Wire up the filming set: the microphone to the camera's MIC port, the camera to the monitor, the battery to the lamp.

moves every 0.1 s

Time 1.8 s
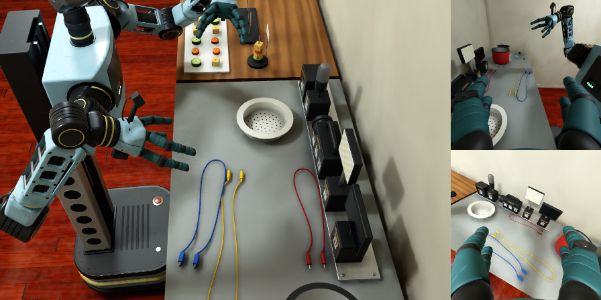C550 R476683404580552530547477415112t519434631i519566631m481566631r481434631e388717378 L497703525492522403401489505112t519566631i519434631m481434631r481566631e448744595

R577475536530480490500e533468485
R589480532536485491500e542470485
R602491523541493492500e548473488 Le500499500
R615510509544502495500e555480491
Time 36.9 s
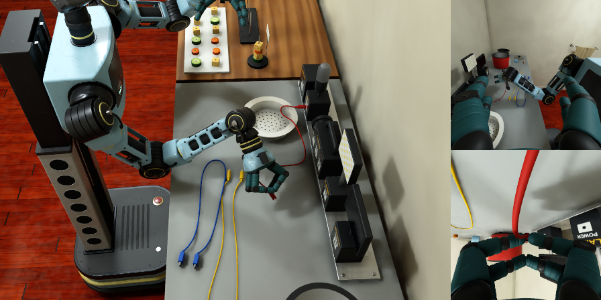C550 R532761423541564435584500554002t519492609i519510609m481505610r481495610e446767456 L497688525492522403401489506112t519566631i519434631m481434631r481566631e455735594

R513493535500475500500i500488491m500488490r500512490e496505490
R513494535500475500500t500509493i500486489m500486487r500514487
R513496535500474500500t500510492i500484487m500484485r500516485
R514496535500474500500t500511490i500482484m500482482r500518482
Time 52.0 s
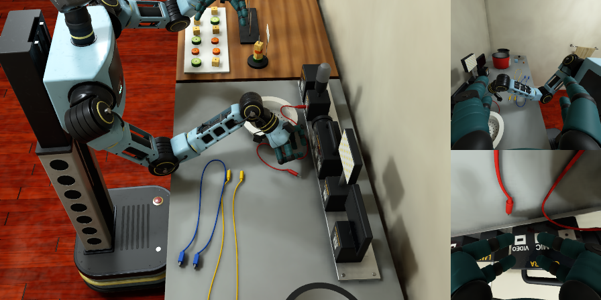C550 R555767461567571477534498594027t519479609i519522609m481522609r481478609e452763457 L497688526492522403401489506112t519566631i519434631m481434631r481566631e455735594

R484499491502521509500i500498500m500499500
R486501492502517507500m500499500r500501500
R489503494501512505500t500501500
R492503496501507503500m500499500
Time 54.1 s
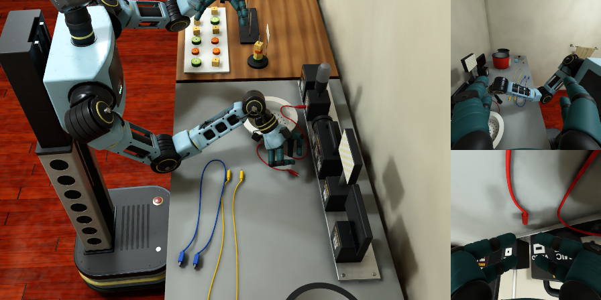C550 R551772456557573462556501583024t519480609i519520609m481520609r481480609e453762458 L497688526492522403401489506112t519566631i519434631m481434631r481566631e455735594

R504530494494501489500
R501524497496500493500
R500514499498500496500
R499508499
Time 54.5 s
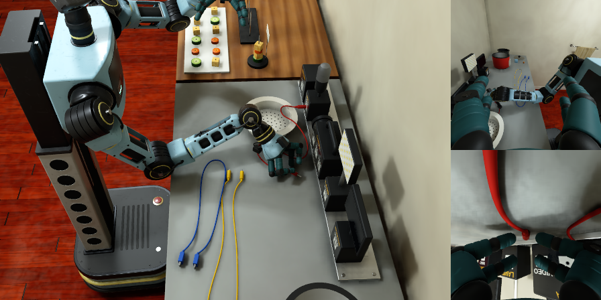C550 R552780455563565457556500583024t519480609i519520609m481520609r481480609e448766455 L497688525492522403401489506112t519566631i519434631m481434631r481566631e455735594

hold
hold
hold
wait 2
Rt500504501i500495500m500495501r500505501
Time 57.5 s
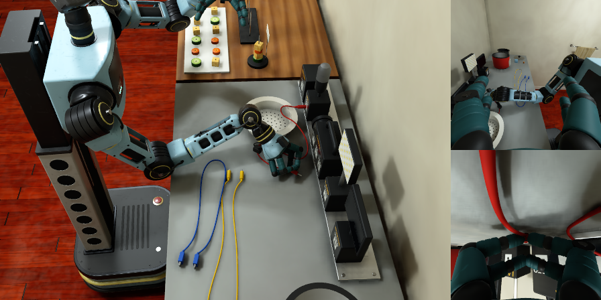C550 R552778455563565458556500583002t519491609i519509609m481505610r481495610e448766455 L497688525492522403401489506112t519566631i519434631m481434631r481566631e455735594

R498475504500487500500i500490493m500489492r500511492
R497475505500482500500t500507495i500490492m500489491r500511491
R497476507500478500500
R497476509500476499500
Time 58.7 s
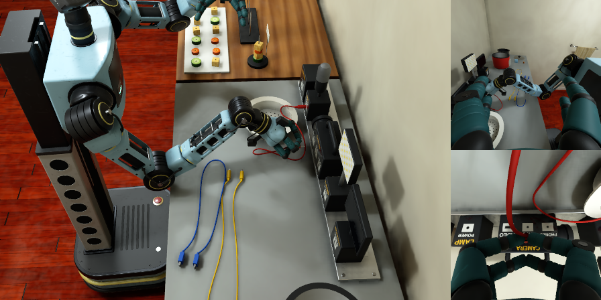C550 R553760465577564501498500600002t519491608i519509609m481505609r481495610e450766446 L497688525492522403401489506112t519566631i519434631m481434631r481566631e455735594

hold
hold
hold
hold
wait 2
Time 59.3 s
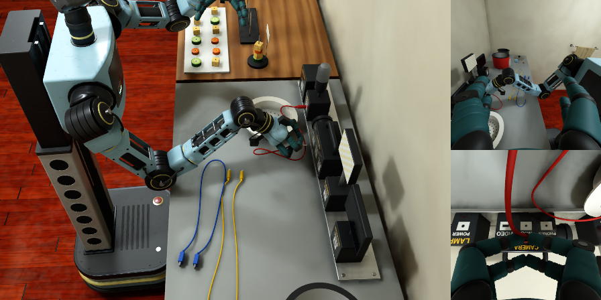C550 R555760465577564503496500600002t519491608i519509609m481505609r481495610e451766446 L497688525492522403401489506112t519566631i519434631m481434631r481566631e455735594

R501505500
R502511500500499500500
R506520500500498500500
R510525500
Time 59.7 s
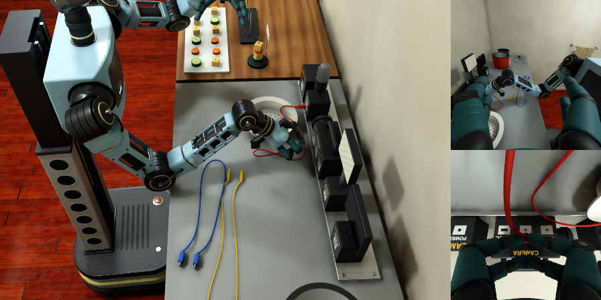C550 R556764466576564504495500600002t519491608i519509609m481505609r481495610e450766446 L497688525492522403401489506112t519566631i519434631m481434631r481566631e455735594

R513524499500498500500e500500501
R514518500i500488491m500487489r500513489
R513510500t500509493i500486489m500485487r500515487
R511504500t500510492i500484487m500484485r500516485
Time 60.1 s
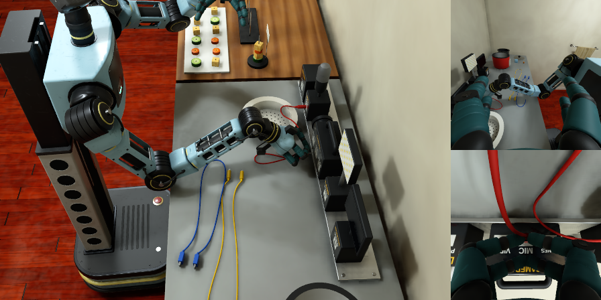C550 R561769466576564505494500600002t519491608i519509609m481505609r481495609e451766446 L497688525492522403401489505112t519566631i519434631m481434631r481566631e455735594

R509501500t500508494i500488490m500487489r500513489
R508499500t500507495i500489492m500489491r500511491
R506499500
hold
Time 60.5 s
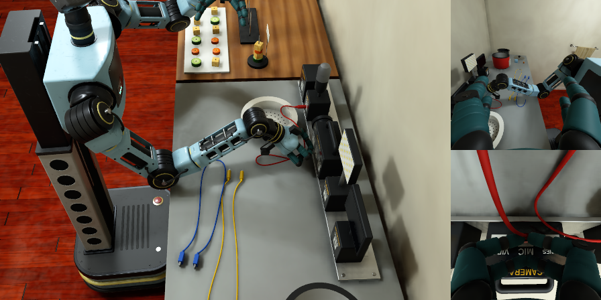C550 R563770466576565505494500600002t519491609i519509609m481505609r481495610e453764446 L497688525492522403401489505112t519566631i519434631m481434631r481566631e455735594

hold
Ri500488491m500488490r500512490
Ri500489492m500489491
Rt500508494i500487490m500487489r500513489
R500500499500500499500t500510492i500484487m500484485r500516485
R503500499500500496500t500512490i500483484m500482482r500518482
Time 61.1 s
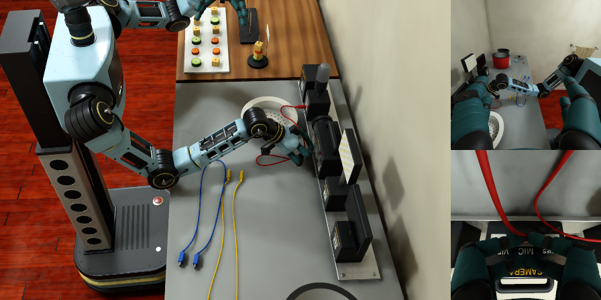C550 R563770466577564505494500600002t519491608i519509609m481505609r481495609e453764446 L497688525492522403401489506112t519566631i519434631m481434631r481566631e455735594

R505500499500500493500t500513489i500481482m500481480r500519480
R508499500t500514488i500480480m500479478r500521478
R510499500t500514487
R511500500
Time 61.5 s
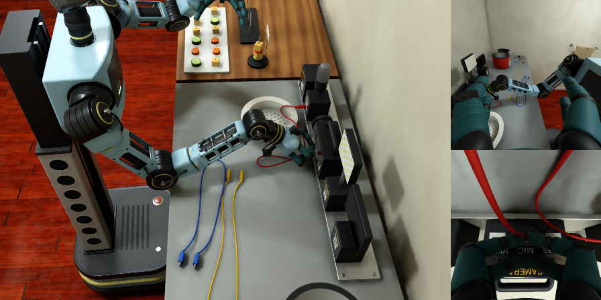C550 R565769466580560505494501600002t519491608i519509609m481505609r481496609e453765446 L497688525492522403401489506112t519566631i519434631m481434631r481566631e455735594

R512500499r500520478
hold
R510501499501500499500
hold
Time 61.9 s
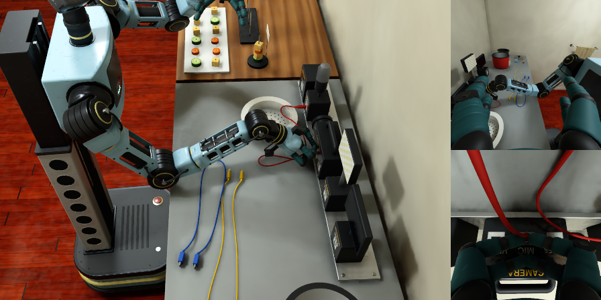C550 R566769466580560505494500600002t519492607i519510608m481505609r481496609e454764446 L497688525492522403401489506112t519566631i519434631m481434631r481566631e455735594

hold
R506500499500500499500
hold
hold
R503500500
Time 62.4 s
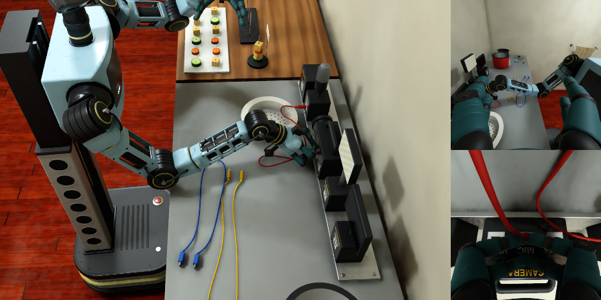C550 R566769466580560505493500600002t519492607i519510608m481505609r481496609e454764446 L496688525492522403401489506112t519566631i519434631m481434631r481566631e455735594

R501500500
R498500500
R496500499
hold
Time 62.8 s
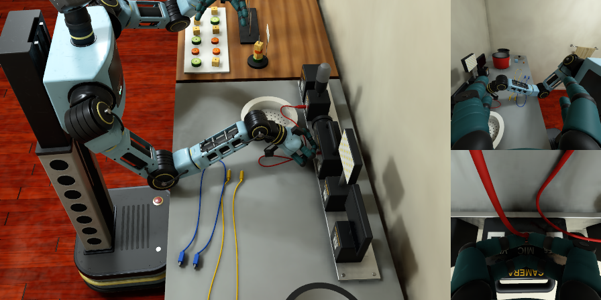C550 R566769466580559505493500600002t519492607i519510609m481505609r481496609e453764446 L497688525492522403401489505112t519566631i519434631m481434631r481566631e455735594

R496499499
R496499500t500512490i500480482m500481480r500519480
Rt500510493i500483486m500484485r500516485
Ri500484486
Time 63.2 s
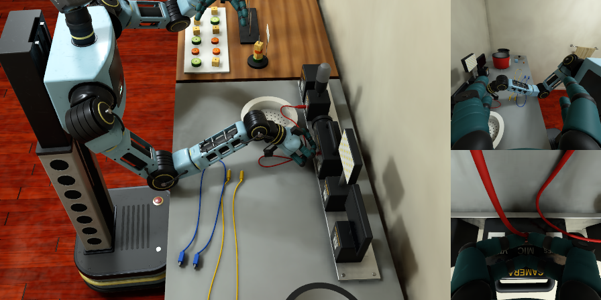C550 R566769466580559505493500600002t519492608i519510609m481505609r481495609e453765446 L497688525492522403401489505112t519566631i519434631m481434631r481566631e455735594

Rt500511491i500482483m500483483r500518483
Rt500512489i500481481m500481480r500519480
Rt500514488i500479479m500480478r500520478
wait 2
Rt500512489i500481481m500482481r500518481
Rt500503495i500491490m500494491r500506491
Rt500493500i500505498m500509499r500491499
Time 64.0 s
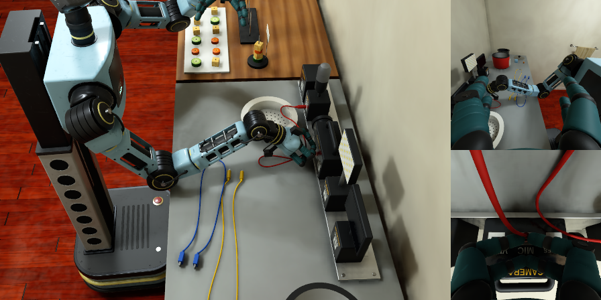C550 R566769466580559505494500600002t519491608i519509608m481505608r481495608e452765445 L497688525492522403401489506112t519566631i519434631m481434631r481566631e455735594

Rt500489501i500510500m500515500r500485500
Rt500489502i500513502
Ri500508501
Rt500498500
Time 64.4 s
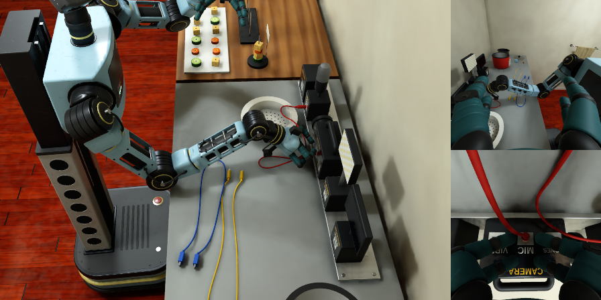C550 R565769466580559505494500600024t519480609i519520609m481519609r481481609e452765446 L497688525492522403401489506112t519566631i519434631m481434631r481566631e455735594

Ri500500501
R498498499t500501500i500499500
R495494499
R490490499
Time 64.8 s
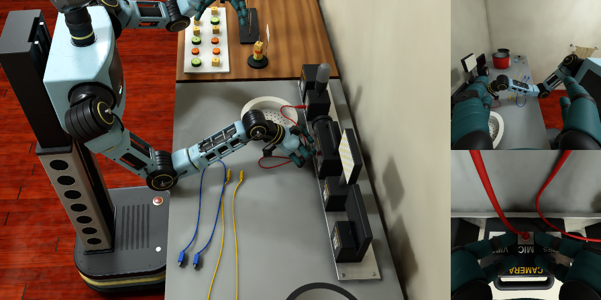C550 R565769466580559505494500600023t519480609i519520609m481520609r481480609e452765445 L497688525492522403401489506112t519566631i519434631m481434631r481566631e455735594

R484484499
R478478499
R471471499
R470471499
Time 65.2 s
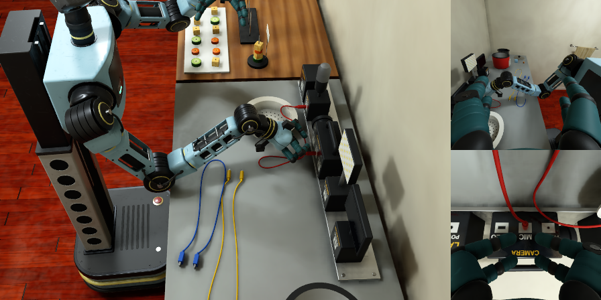C550 R558762466580559505494500600023t519480609i519519609m481520609r481480609e450766445 L497688525492522403401489506112t519566631i519434631m481434631r481566631e455735594

R472474499e493503503
R479480499
hold
hold
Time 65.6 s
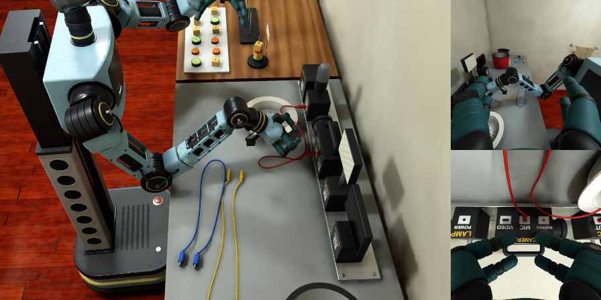C550 R552756466580559505494500600023t519480609i519519609m481520609r481480609e448767446 L497688525492522403401489506112t519566631i519434631m481434631r481566631e455735594

hold
R498499499
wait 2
B500503501
B498512506
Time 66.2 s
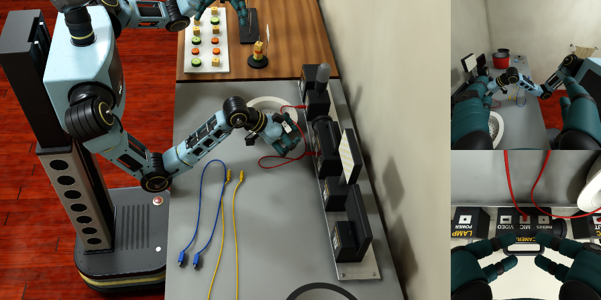C550 R552756466580559505494500600023t519480609i519519609m481520609r481480609e448767446 L497688525492522403401489505112t519566631i519434631m481434631r481566631e454735595

B495525513
B492537519
B490548523
B488555527
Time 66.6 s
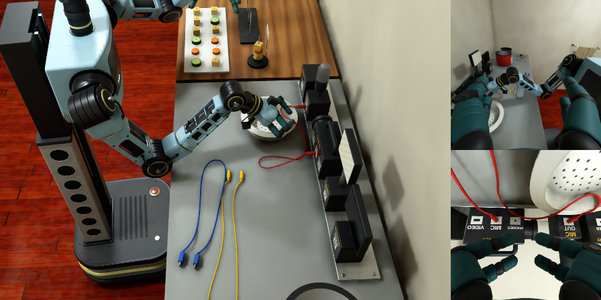C550 R548756488580559509488500599023t519480609i519519609m481520609r481480609e446767463 L491688545497522402401489500112t519566631i519434631m481434631r481566631e444735612

B487559529
B487559530
B488556528
B489550525
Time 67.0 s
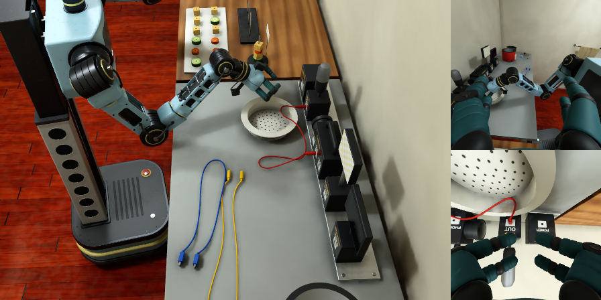C550 R540756527579559516480500598023t519480609i519519609m481520609r481480609e440767493 L477688579506522403401489492112t519566631i519434631m481434631r481566631e426735641

B491542521
B493532516
B496519510
hold
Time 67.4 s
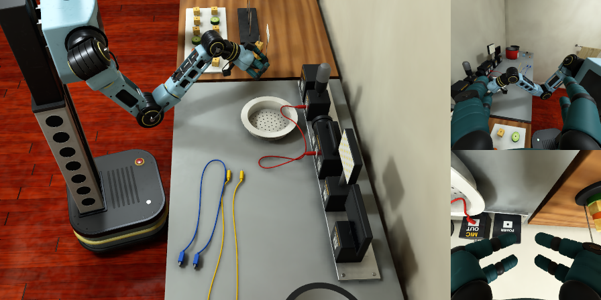C550 R533755549578559520475501597023t519480609i519519609m481520609r481480609e436767509 L468688598511521403401489487112t519566631i519434631m481434631r481566631e414734656

hold
hold
R499499500
hold
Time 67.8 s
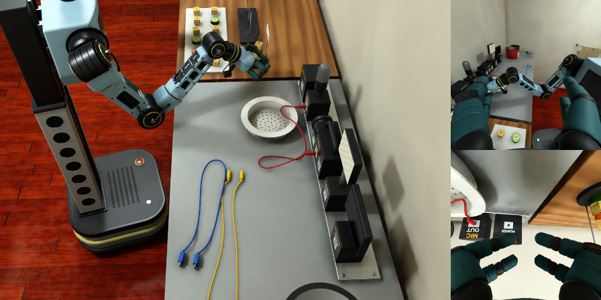C550 R534756547578559520475500597023t519480609i519519609m481520609r481480609e436767509 L469688596511522403402489487112t519566631i519434631m481434631r481566631e414735656

hold
hold
hold
hold
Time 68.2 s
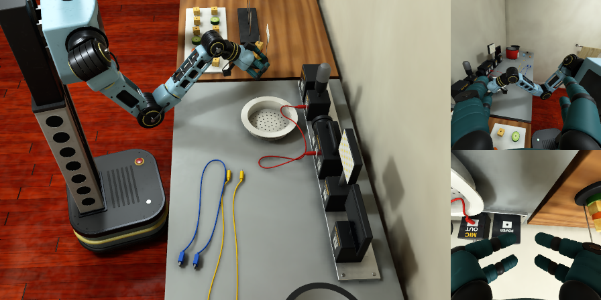C550 R534756548578559520475500597023t519480609i519519609m481520609r481480609e436767509 L469688597511522403402489487112t519566631i519434631m481434631r481566631e414735656

Rt500497504i500503504m500503504r500497504
Rt500486515i500515515m500514515r500486515
Rt500471521i500532522m500531522r500469522
Rt500462516i500536518m500536518r500464518
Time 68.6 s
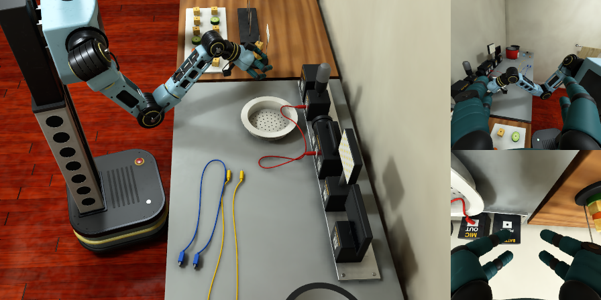C550 R534756548578559520475500597052t519465625i519534623m481533623r481467623e436767509 L469688597511522403401489487112t519566631i519434631m481434631r481566631e414735656

Rt500469506i500529508m500530508r500470508
Ri500519501m500520501r500480501
Ri500510499m500510499r500490499
hold
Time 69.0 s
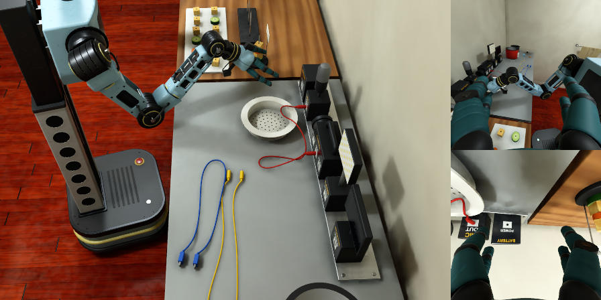C550 R534756548578559520475500597112t519434631i519564631m481565631r481435631e436767509 L469688597511522403402489487112t519566631i519434631m481434631r481566631e414735656

Rt500502501i500499500m500498500r500502500
R494498495500502500500t500513500i500488500m500488500r500512500
R487496488500504500500i500488500m500488500
R478495473501509501500t500511500i500489500m500489500r500511500
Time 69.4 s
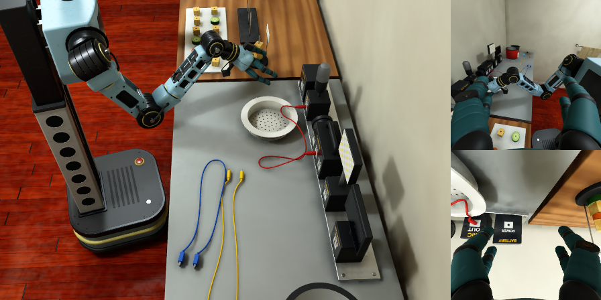C550 R533755547578559519476500597095t519445631i519556632m481556631r481444632e435768509 L469688597511522403402489487112t519566631i519434631m481434631r481566631e414735656

R471495457502516502500t500511500i500489500m500489500r500511500
R468496443503521502500t500512500i500489500m500489500r500511500
R468496436503524503500t500511500i500489500m500489500r500511500
R470497432502525503500t500511500i500489500m500489500r500510500e479508492
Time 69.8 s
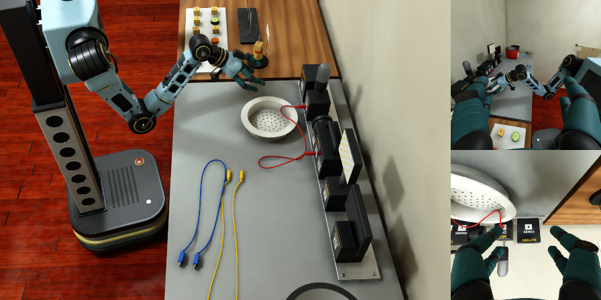C550 R524754532579561506495497600070t519458631i519544631m481544631r481456632e428771505 L469688597511522403401489487112t519566631i519434631m481434631r481566631e414735656

R471498431502526503500t500512500i500489500m500489500r500511500e481507493
R472499430502526503500t500512500i500489500m500489500r500511500e483506493
R472499430502526503500t500512500i500488500m500488500r500511500e486505492
R473499429502526503500t500511500i500488500m500488500r500512500e489504492
